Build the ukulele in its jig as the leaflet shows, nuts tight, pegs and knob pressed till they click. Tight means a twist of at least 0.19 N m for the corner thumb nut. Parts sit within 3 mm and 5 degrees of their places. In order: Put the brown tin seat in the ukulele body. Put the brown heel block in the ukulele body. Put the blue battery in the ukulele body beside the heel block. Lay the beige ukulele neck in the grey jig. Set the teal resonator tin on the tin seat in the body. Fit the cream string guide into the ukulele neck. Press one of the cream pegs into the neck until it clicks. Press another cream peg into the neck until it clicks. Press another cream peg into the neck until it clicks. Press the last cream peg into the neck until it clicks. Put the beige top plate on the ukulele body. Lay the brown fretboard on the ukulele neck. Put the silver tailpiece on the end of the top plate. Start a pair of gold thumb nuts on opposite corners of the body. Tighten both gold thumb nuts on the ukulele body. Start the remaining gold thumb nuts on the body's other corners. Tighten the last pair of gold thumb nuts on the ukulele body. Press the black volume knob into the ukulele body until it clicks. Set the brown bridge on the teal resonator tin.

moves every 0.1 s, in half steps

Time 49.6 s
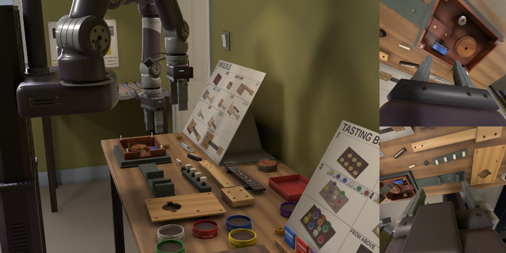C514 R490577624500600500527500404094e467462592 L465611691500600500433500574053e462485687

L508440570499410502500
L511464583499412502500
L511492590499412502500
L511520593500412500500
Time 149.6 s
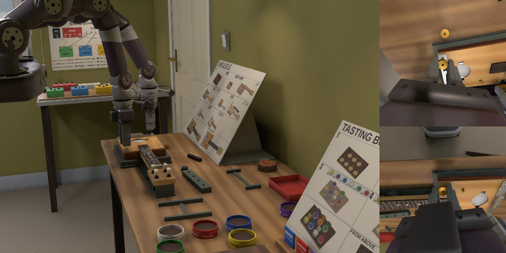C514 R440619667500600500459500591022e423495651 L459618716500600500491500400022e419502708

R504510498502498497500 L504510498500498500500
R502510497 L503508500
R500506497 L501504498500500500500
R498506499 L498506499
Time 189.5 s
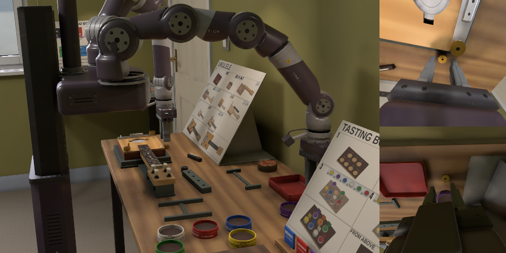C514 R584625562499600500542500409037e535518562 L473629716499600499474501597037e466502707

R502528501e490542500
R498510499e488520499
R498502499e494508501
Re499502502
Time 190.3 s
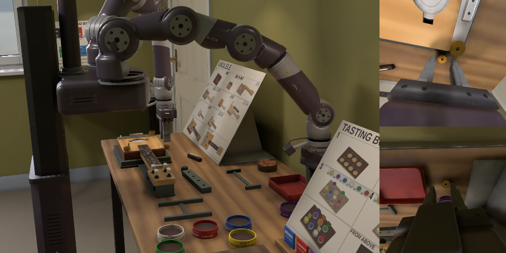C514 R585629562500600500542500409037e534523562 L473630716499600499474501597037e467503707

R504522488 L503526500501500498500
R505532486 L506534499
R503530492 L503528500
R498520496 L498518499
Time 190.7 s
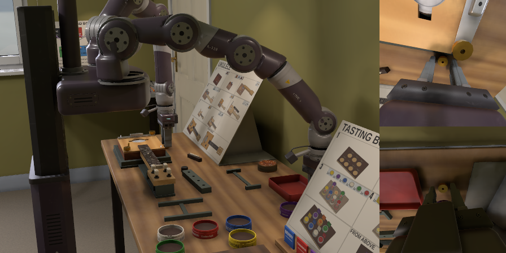C514 R586635560500600500542500409037e534531561 L474636716499600499474501597037e468509708

R498512499 L498510499
R498506499 L497506498
L498502499
hold
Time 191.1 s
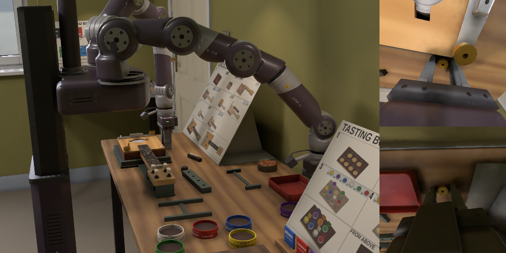C514 R586637560500600500542500409037e533533561 L474638716500600499474501597037e468511708

hold
hold
hold
R497498500500500500463 L498498499500500500462
Le487502483
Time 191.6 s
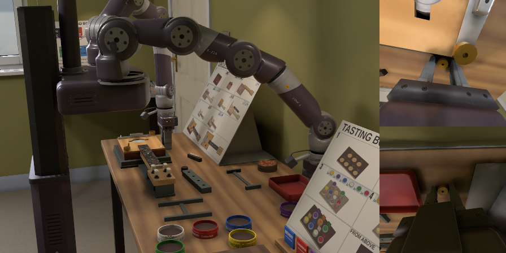C514 R586637560500600500542500409024e533533561 L474638716500600499474500597037e468510708

hold
hold
R498494499e498502499 Le492504487
R498476499e500476500
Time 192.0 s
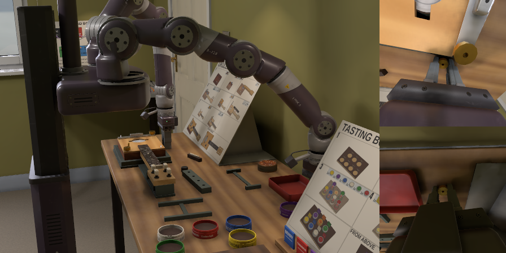C514 R586637560500600500542500409024e533533561 L474638716500600499474501597022e467511707

R498452499e507448500
R496428499
R496420502
R487446518
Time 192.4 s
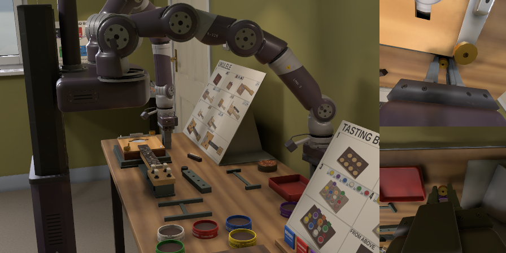C514 R586624560501600500542499409024e534518561 L474638716499600499474501597022e467511706

R478480536500498503500
R474480538500488500500
R474466533500472500500
R471468533500446500500
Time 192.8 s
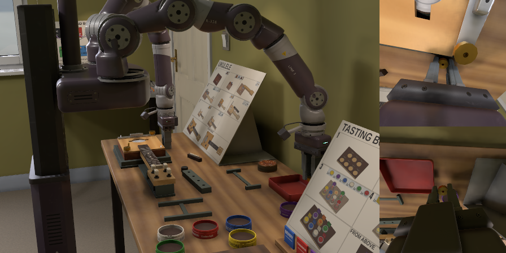C514 R581619568501600500551499414024e533509566 L474638716499600499474500597022e467511706

R468478534500424500500
R468488534500416500500
R471492533499414502500
R472494531499412502500
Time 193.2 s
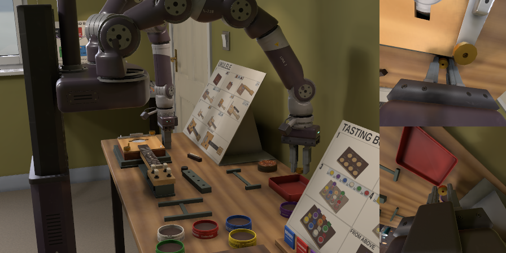C514 R575616575501600500591499458024e531503571 L474638716499600499474500597022e467511706

R471496529500412500500
R473496530500412500500
R473498530500414500500
R473498530500412500500
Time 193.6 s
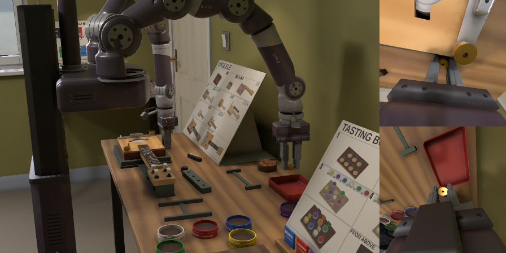C514 R569615582501600500597499522024e529500575 L474638716500600499474500597022e467511706

R473498527500414500500
R471498529500414500500
R471500529500412500500
R472498531500412500500
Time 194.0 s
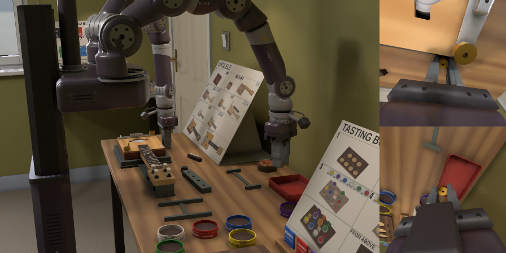C514 R564615588501600500564499577024e527498580 L474638716500600499474500597022e467511706

R470498535500412500500
R468498536500414500500
R467498535500420500500
R477498521502450501500
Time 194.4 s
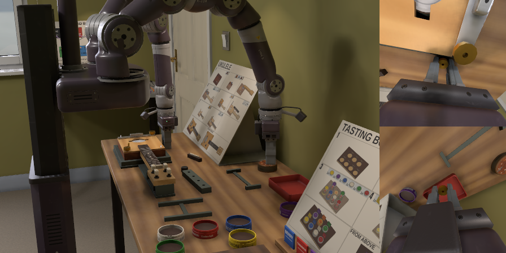C514 R557615596501600500506500600024e525496585 L474638716500600499474501597022e467511706

R490498507502482501500 L498492499
L498466499
L499434494
L508410479500502500500
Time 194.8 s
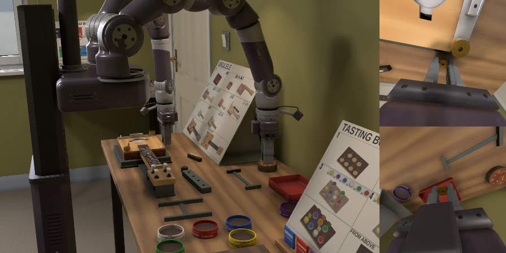C514 R556615598501600500498500600024e524496586 L474631716500600500474500597022e466504705

L521402458500506500500
L538428428500510500500
L553456400497512500500
L562480389497514500500
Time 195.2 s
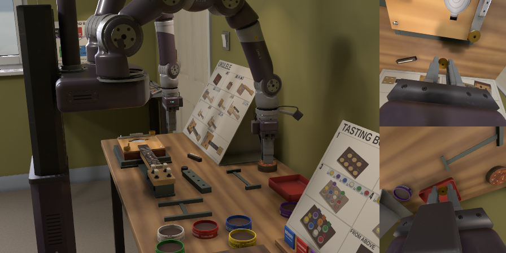C514 R556615597501600501498500600024e524496586 L482616703500600500480499598022e471489693

L565490384498516499500e550492412
L564496383498516499500
L563496385497516500500
L563496385497518500500
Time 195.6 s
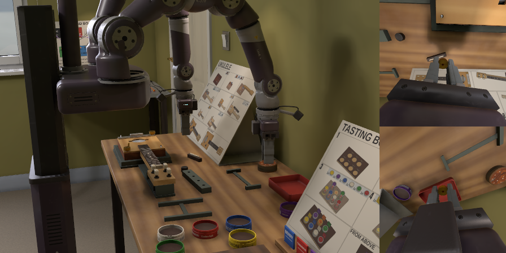C514 R556615597501600501498499600024e524496586 L495614679499600500491500600022e483488674

L563498385498518499500
L565498384498516499500
L563498387498514499500
L558498394498514499500
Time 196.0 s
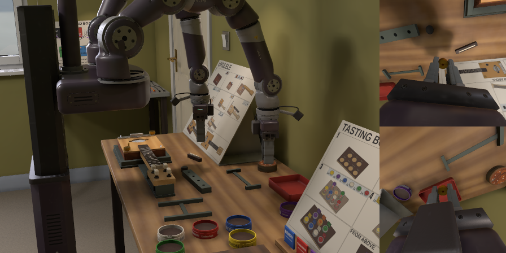C514 R556615597501600501498499600024e524496586 L509614655499600501503499600022e489489655

L549498407496506499500
L533498435496472499500
L520498460498436499500
L511498478498416499500
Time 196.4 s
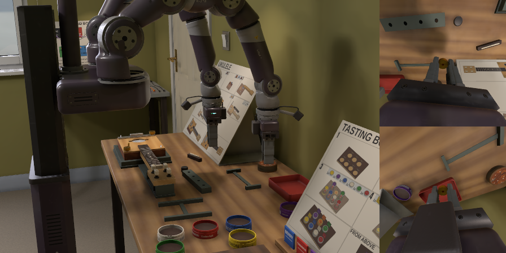C514 R556615597501600501498499600024e524496586 L517614641500600500484499599022e491491645

L505498486498408499500
L505498489498408499500
L504498491498410499500
L504498491497410500500
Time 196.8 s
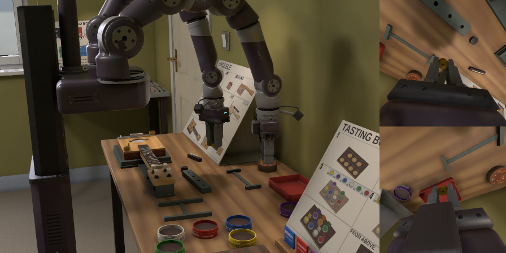C514 R556615597501600501498499600024e524496586 L518614638500600500425500566022e492492643

L503498490499408502500
L503498490500408500500
Re502502501 L503498490500408500500e496506495
L503498490500408500500
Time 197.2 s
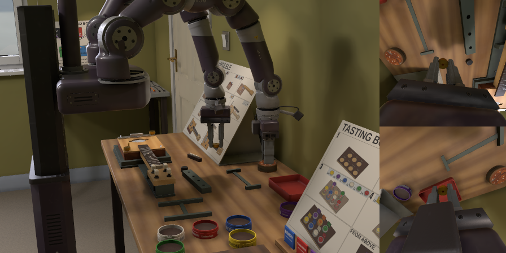C514 R556615597501600501498499600024e524496586 L520614636500600500400500504022e492492642

L504498491500408500500
L504498491500408500500
L504498491498408499500
L504498491498408499500
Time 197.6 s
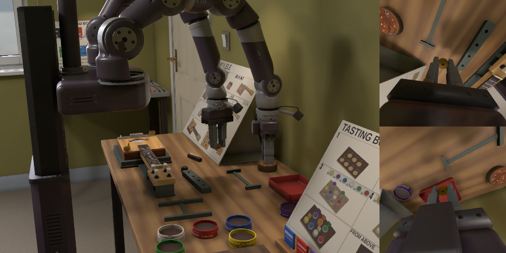C514 R556615597501600501498499600024e524496586 L521614634500600500420500440022e492493641

L503498490500412500500
L500498493500446500500
hold
hold
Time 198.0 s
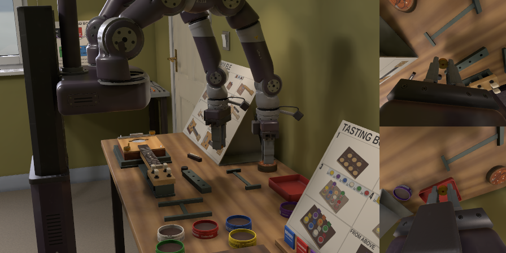C514 R556615597501600501498499600024e524496586 L522614632500600500452500412022e492493640

L499498502500500500500
hold
hold
L497498500 B497503500
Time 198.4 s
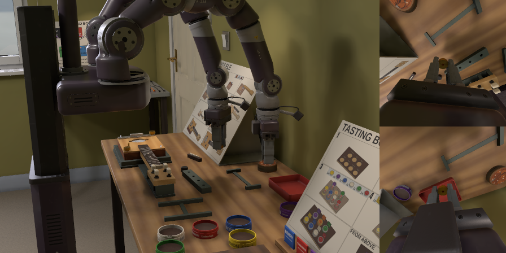C514 R556615597501600501498499600024e524496586 L522614632500600500452500412022e492493640

B493509500
B488517500
B482524500
B477530500
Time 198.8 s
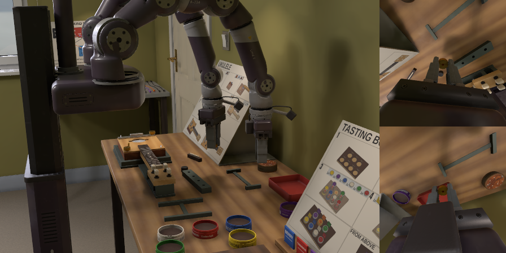C514 R550615602500600501498499600024e518495591 L516614637500600500452500412022e486493645

R496496502 B473536500
B469541500
B465545500
B462549500
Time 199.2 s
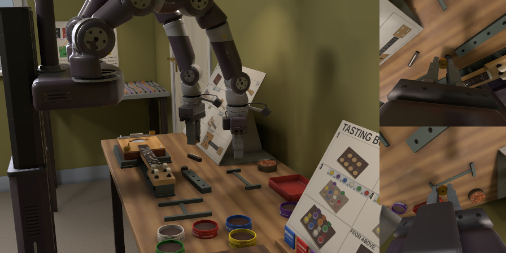C514 R533615615501600501498499600024e500496604 L498614650500600500452500412022e469493658

B461552500
B459555500
B457556501
B456557501
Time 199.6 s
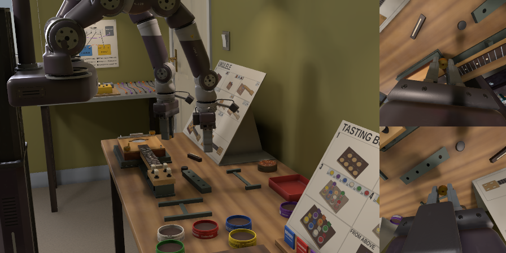C514 R510615633501600501498499600024e477496622 L475614668500600500452500412022e445493676

B458556500
B458555500
B459553500
B461551500
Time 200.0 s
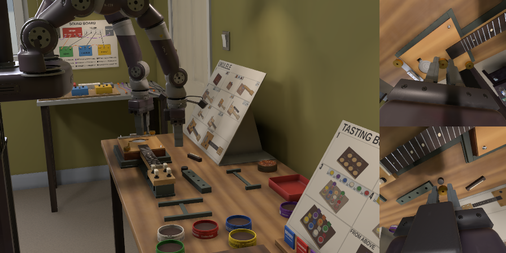C514 R486615651501600501498499600024e454496640 L451614686500600500452500412022e422493694

B465547500
B467543500
B472537500
B476532500
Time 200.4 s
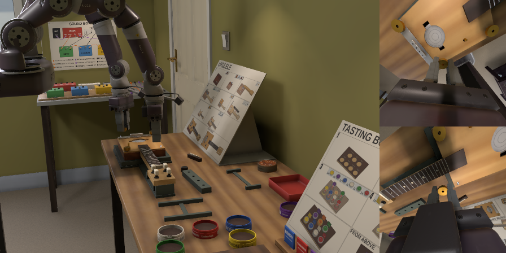C514 R467615666501600500498500600024e435496654 L432614701500600499452500412022e403493708

B481526500
B486519500
B490512500
hold
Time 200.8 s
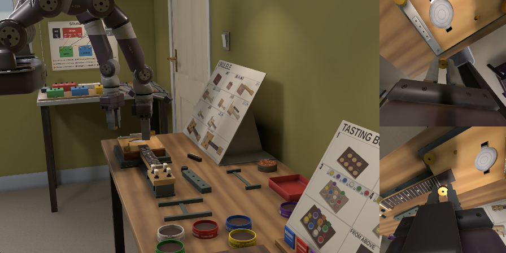C514 R458615672501600500498500600024e427496661 L424614707500600499452500412022e395493714

hold
hold
hold
hold
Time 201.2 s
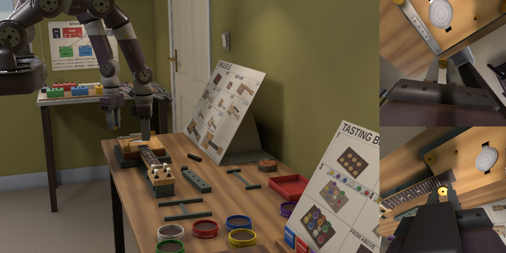C514 R459615671501600501498499600024e426496660 L424614707500600500452500412022e394493714

hold
R521488508 L520504510
R549484514 L541512515
R561502518 L535516510
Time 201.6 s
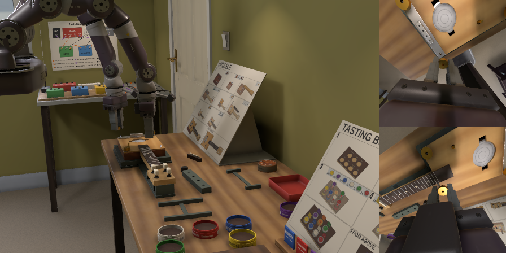C514 R463613673501600501498499600024e427497661 L428616708499600500452499412022e397496716

R557524517 L514514505501500498500
R533526512 L499508502
R508516503
R497506500
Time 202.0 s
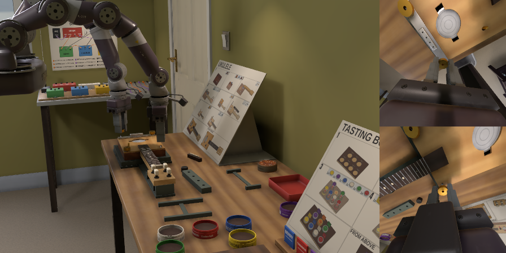C514 R471619676500600500498500600024e430505661 L430618709500600500452500412022e398498716

hold
hold
L500498500
hold
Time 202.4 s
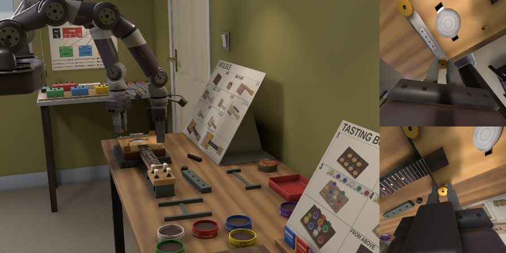C514 R471619676501600501498499600024e430506661 L430618709500600500452500412022e398498716

hold
R496504499 L497506500
R494512498499500502500 L496512499
R496512499 L497510500499500502500
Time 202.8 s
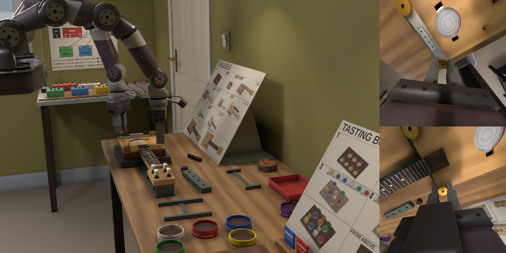C514 R471620675500600500498500600024e431507661 L430619709500600500452500412022e398499716

R497508500 L497508500
R500504500 L497506500
R498504499 L497506500
R497506500 L497506500
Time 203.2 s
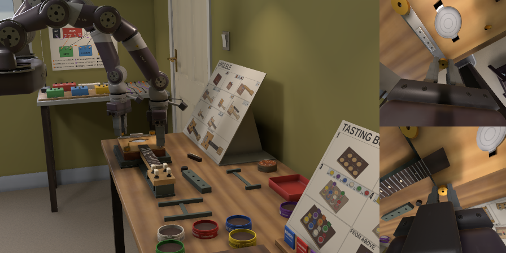C514 R471622675500600500498500600024e431509662 L429621709499600500452499412022e399501716

R497506500 L499504502
L499502502
hold
hold
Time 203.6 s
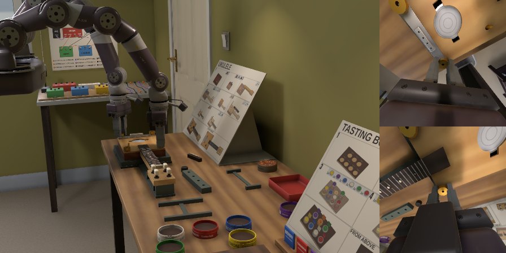C514 R471623675500600500498500600024e431509662 L429622709499600500452499412022e399502716

R496500499502548501500 L499498502501548498500
R496500499502598501500 L499498502501598498500
R496500499499618502500 L499498502500618500500
R496500499499618502500 L499498502500618500500
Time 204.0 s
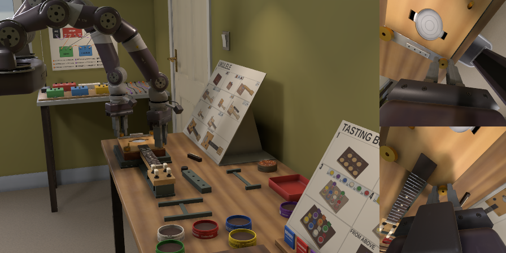C514 R471623675500600500553500585024e431509661 L429622709499600500412499453022e399501715

R496500499499618502500 L497498500501618498500
R496500499499618502500 L497498500501618498500
R496500499499618502500 L497498500500618500500
R496500499499620502500 L497498500500620500500
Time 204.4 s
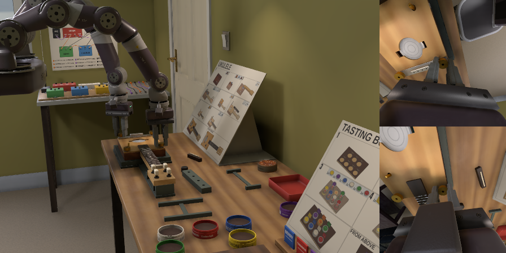C514 R471623675500600500599500514024e431509662 L430622709500600500407499537022e399501715

R496500499500620503500 L494498501500620500500
R496500499500620503500 L494498501500620500500
R496500499499620502500 L494498501500620500500
R496500499499620502500 L494498501500618500500
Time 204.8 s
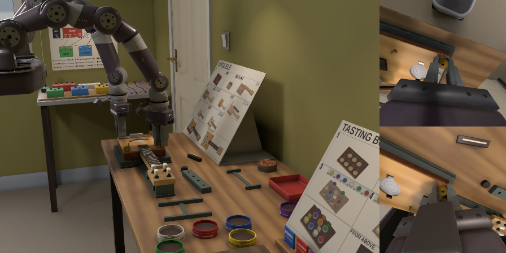C514 R471623675500600500573500432024e431509662 L430622709500600500471500596022e399501715

R496500499499618502500 L493498502500618500500
R496500499500620500500 L495498504500620500500
R496500499500618500500 L495500504500618500500
R496500499499618502500 L495500504500618500500
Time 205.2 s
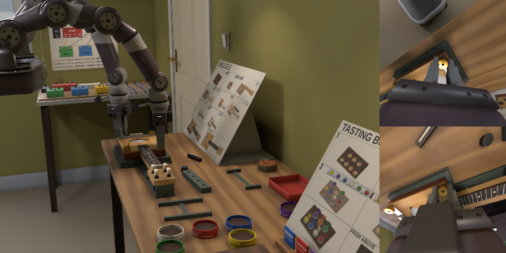C514 R471623675500600500493500400024e431509662 L430622708500600500555501583022e399501715

R494500501500618503500 L495500504500620500500
R494500501502618501500 L495498506501618498500
R494500501499620502500 L495498506501618498500
R494500501499620502500 L496500505501620498500
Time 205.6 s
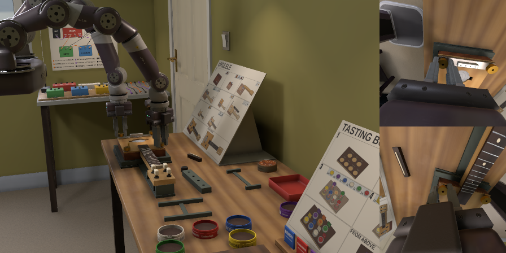C514 R471623675500600501419500442024e431509662 L430622708499600499599501510022e399501715

R494500501499620502500 L496500505501620498500
R494500501499620502500 L498498506501620498500
R494500501499618502500 L498498506501618498500
R494500501499620502500 L498500506501620498500
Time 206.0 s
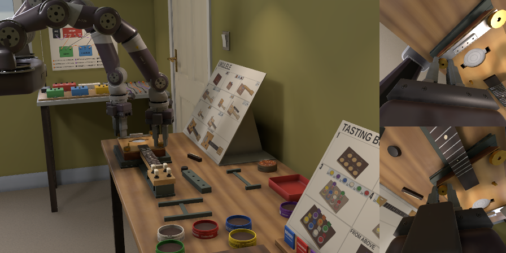C514 R471623675500600501404500527024e431509662 L429622708499600500570501429022e399501715

R494500501499618502500 L499498504500620497500
R494500501499610502500e502504501 L499498504500612497500e493504502
R494500501500568503500 L499498504500568497500
R494500501502526501500 L499498504500526497500
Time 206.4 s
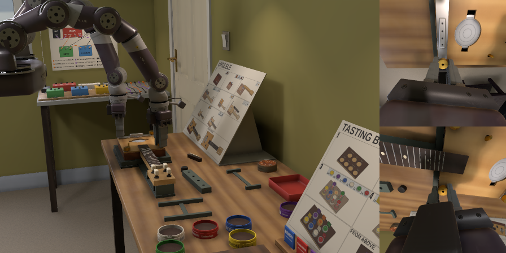C514 R471623675500600500446500584024e431509662 L429622708499600500504500400022e398502715

hold
hold
R497500500499500502510 L500498503500498500510
R497500500499500502507 L500498503500498500509
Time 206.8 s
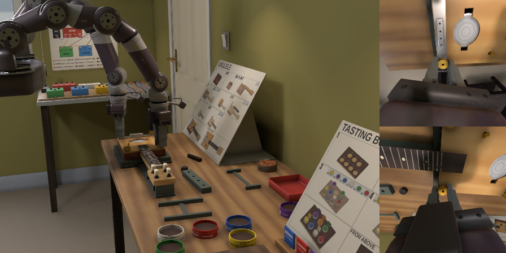C514 R471623675500600500448500586024e431509662 L429622709499600500502500400032e398502716

hold
hold
R497498500500492500500 L497500500501492498500
R497498500500454500500 L497500500500452500500
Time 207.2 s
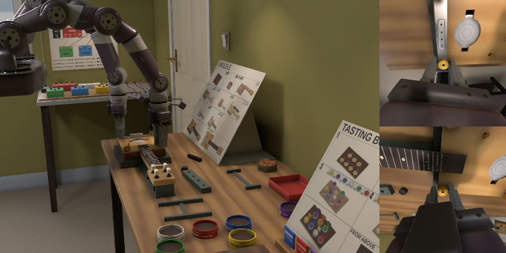C514 R471623675499600500446500584031e431510662 L430622709499600500505500400031e398502716

R497498500501414498500 L497498500500410500500
R499498502501394498500 L499498502500392500500
R499498502500392500500 L498498499500388500500
R497498500500390500500 L497498500500384500500
